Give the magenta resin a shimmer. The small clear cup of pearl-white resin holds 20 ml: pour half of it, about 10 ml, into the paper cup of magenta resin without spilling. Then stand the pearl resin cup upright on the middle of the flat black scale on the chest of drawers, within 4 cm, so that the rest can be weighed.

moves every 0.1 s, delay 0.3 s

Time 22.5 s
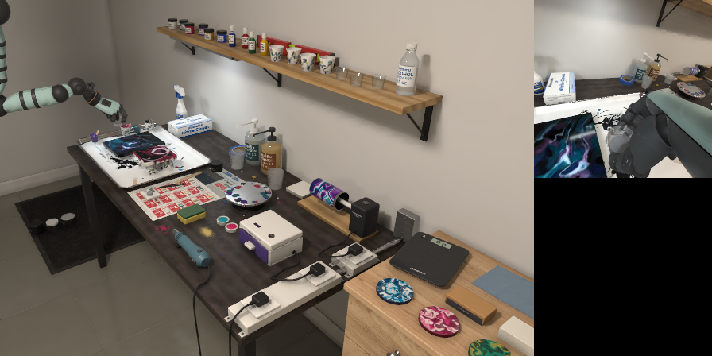C527 R330686750502591542600500495033t514521624i523570625m505569625r488543556l472540551e223653700

B569506500
B571506500
B572505499
B571505499
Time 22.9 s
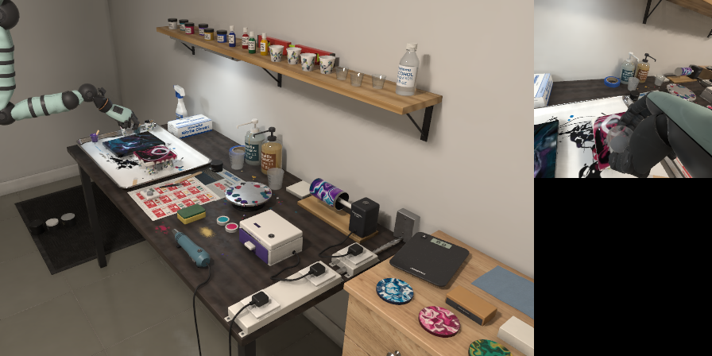C527 R349686727502591542600500495033t514521624i523570625m505569625r488543556l472540551e242653678

B571505499
B571505500
B570505500
B569505499
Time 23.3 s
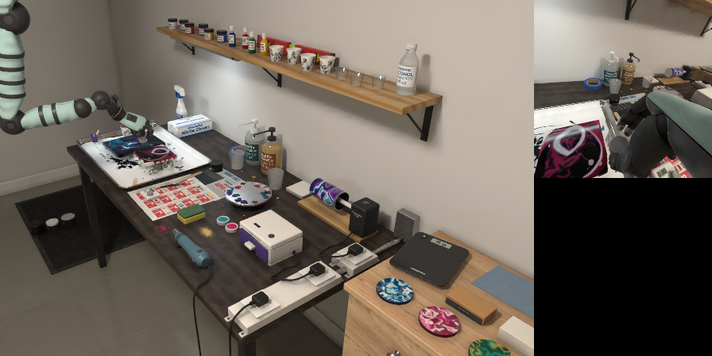C527 R371686703502591542600500495033t514521624i523570625m505569625r488543556l472540551e263653654

B568505499
B566505499
B562505500
B559505500
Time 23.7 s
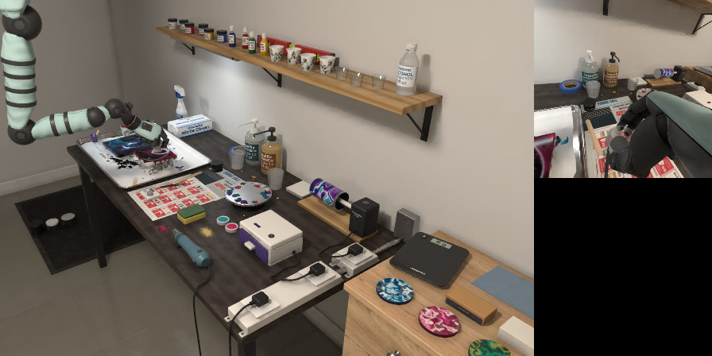C527 R392686679502591542600500495033t514521624i523570625m505569625r488543556l472540551e284653630

B557504499
B553504499
B549504500
B545503500
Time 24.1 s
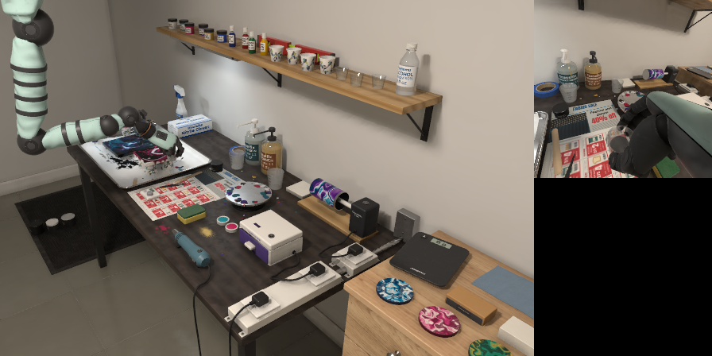C527 R410686658502591542600500494033t514521624i523570625m505569625r488543556l472540551e303653609

B540503500
B535503500
B531502500
B526502499
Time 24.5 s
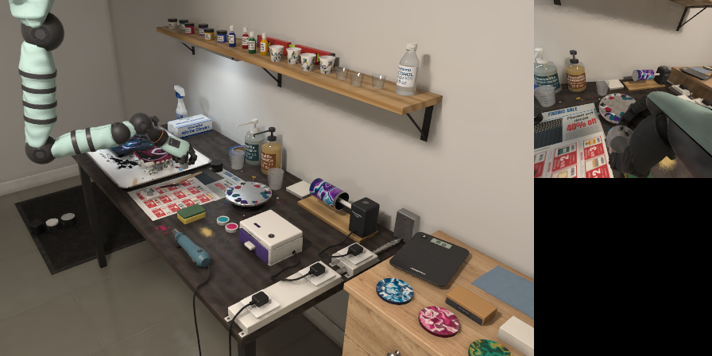C527 R424686641502591542600500494033t514521624i523570625m505569625r488543556l472540551e318653592

B520502499
B514501500
B509500500
hold
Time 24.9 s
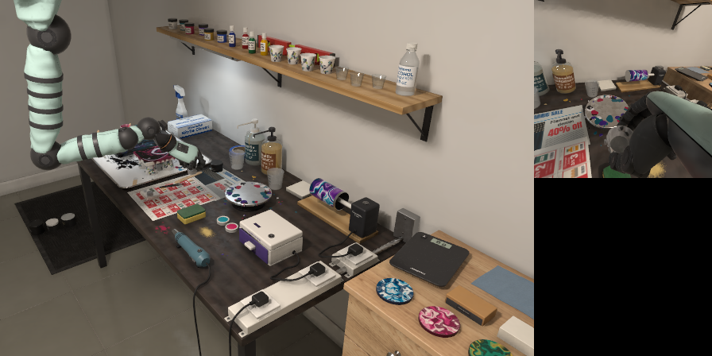C527 R433686631502591542600500494033t514521624i523570625m505569625r488543556l472540551e327653581

B503501500
B507501500
B514501500
B520501500
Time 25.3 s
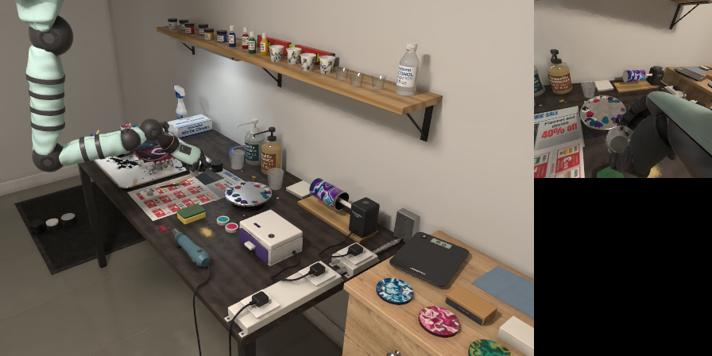C527 R435686629502591542600500494033t514521624i523570625m505569625r488543556l472540551e330653578

B525502500
B530502500
B535503500
B540503500
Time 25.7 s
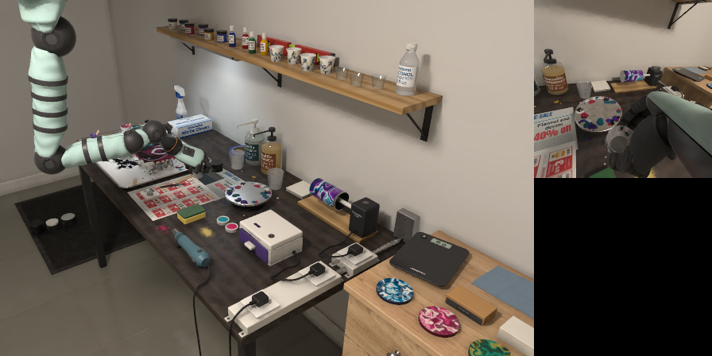C527 R440686624502591542600500494033t514521624i523570625m505569625r488543556l472540551e334653574

B544504500
B548504500
B553504500
B556504500
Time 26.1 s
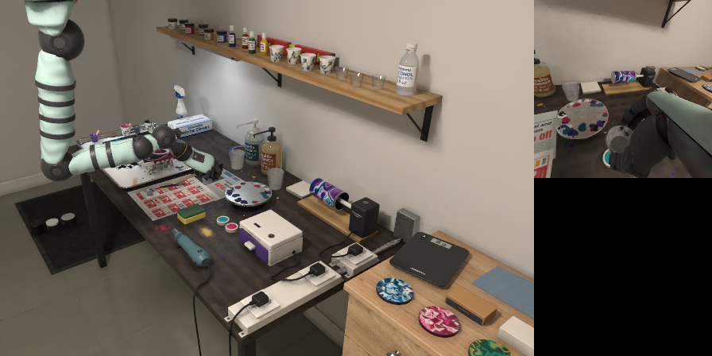C527 R450686611502591542600500494033t514521624i523570625m505569625r488543556l472540551e344653562

B559504500
B563505500
B566505499
B567505499
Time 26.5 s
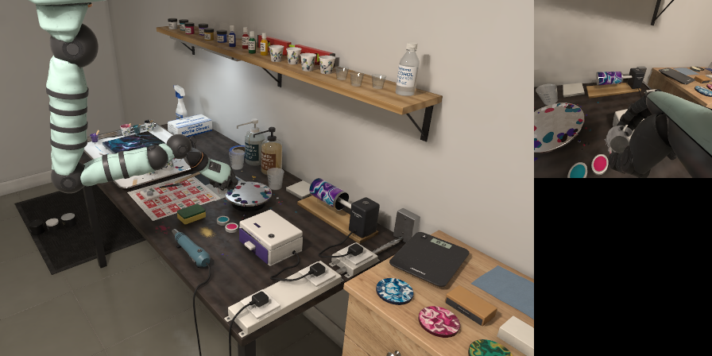C527 R466686593502591542600500494033t514521624i523570625m505569625r488543556l472540551e359653545

B569505500
B570506500
B571506500
B571506500
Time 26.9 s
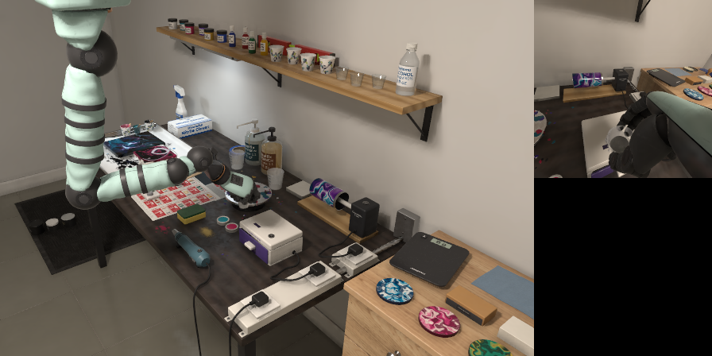C527 R486686570502591542600500494033t514521624i523570625m505569625r488543556l472540551e378653523

B571505500
B571505500
B570505500
B568506499
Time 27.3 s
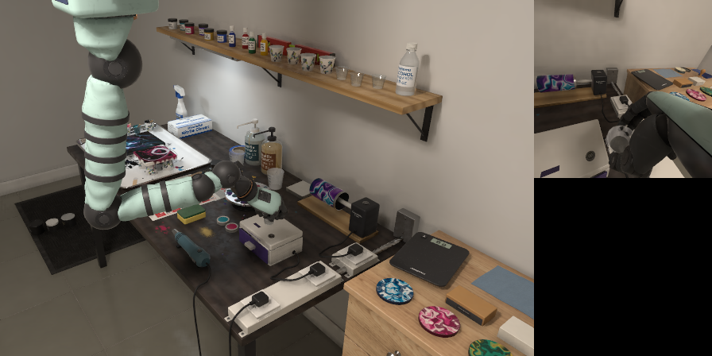C527 R507686546502591542600500494033t514521624i523570625m505569625r488543556l472540551e399653499

B566505499
B565505500
B562505500
B559505500
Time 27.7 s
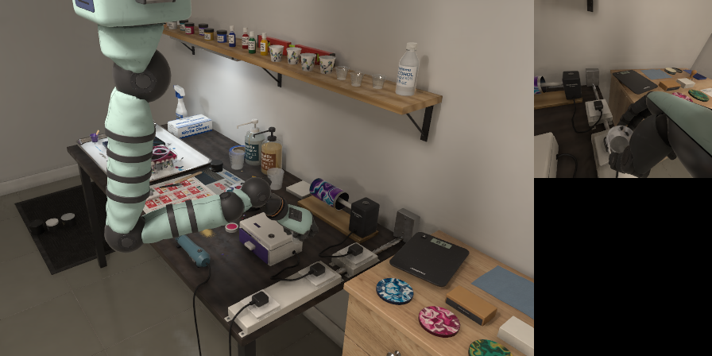C527 R528686523502591542600500494033t514521624i523570625m505569625r488543556l472540551e420653475

B555504500
B551504500
B547504500
B543503500
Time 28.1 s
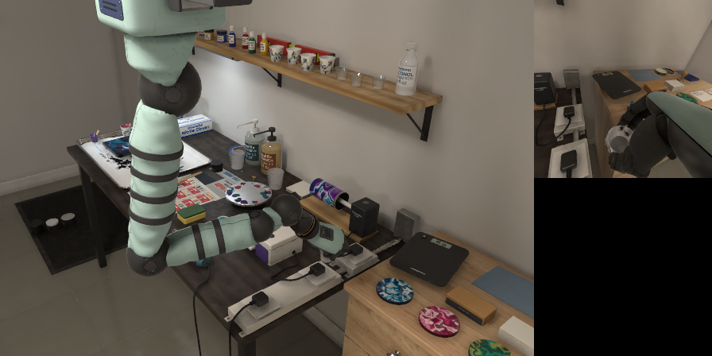C527 R544686504502591542600500494033t514521624i523570625m505569625r488543556l472540551e439653454

B539503500
B533503500
B528502500
B523501500
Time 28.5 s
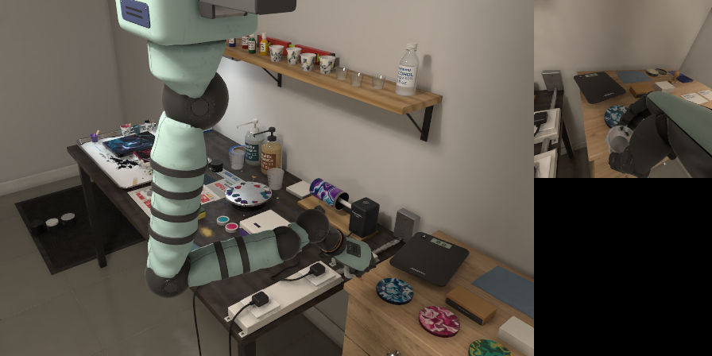C527 R559686486502591542600500494033t514521624i523570625m505569625r488543556l472540551e453653437

B517501500
hold
hold
hold
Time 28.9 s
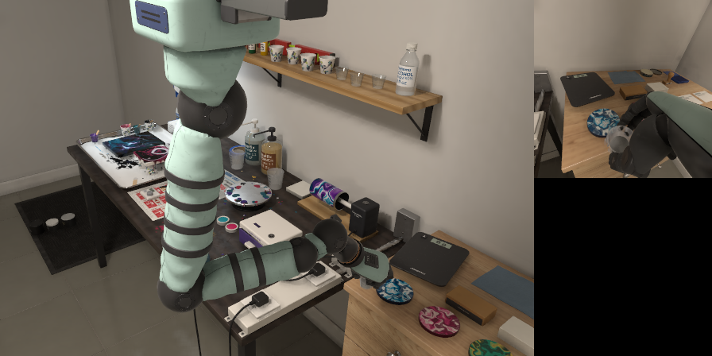C527 R566686478502591542600500494033t514521624i523570625m505569625r488543556l472540551e461653427

hold
hold
R508500507500501500500
R517499515500502500500
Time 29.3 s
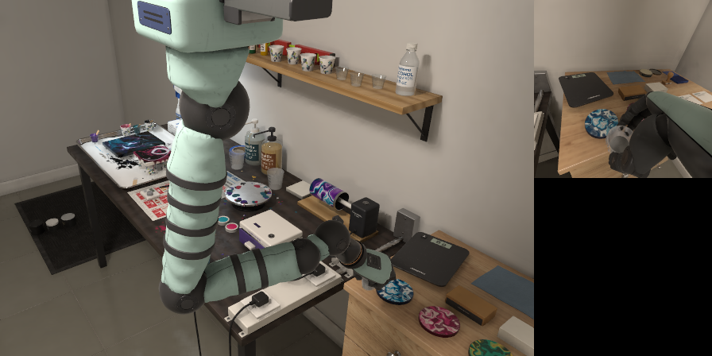C527 R568686477502591542600500494033t514521624i523570625m505569625r488543556l472540551e462653426

R529498525500503500500
R535499531500505500500
R539498536500506499500
R538498536500506500500
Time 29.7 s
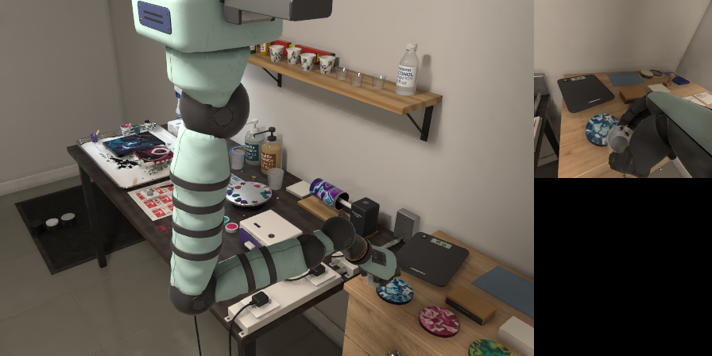C527 R573686481503591542600500492033t514521624i523570625m505569625r488543556l472540551e467654426

R539499535500506500500
R539500535499507500500
R539501535499507499500
R539502536500506499500
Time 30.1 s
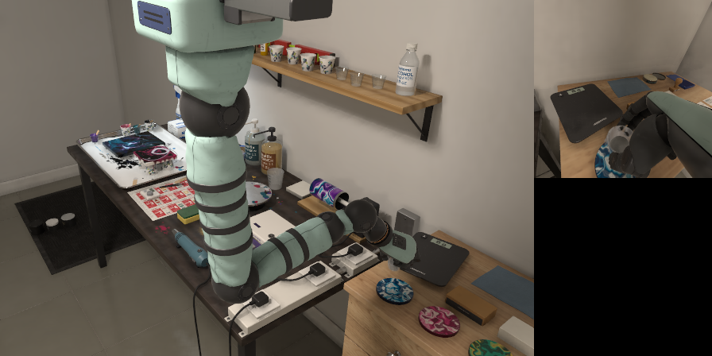C527 R590686497507590542599501483033t514521624i523570625m505569625r488543556l472540551e487655435

R538507534500506500500
R537510533500505500500
R531516527500503499500
R523521520500502499500
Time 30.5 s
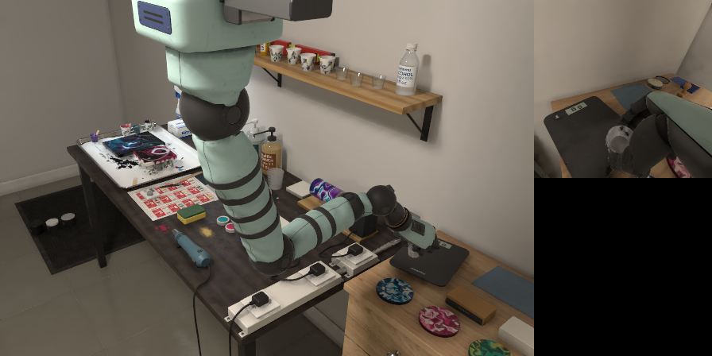C527 R608687512511591541596500474033t514521624i523570625m505569625r488543556l472540551e505650452

R513522512
R507520506
R502516501
R501510501
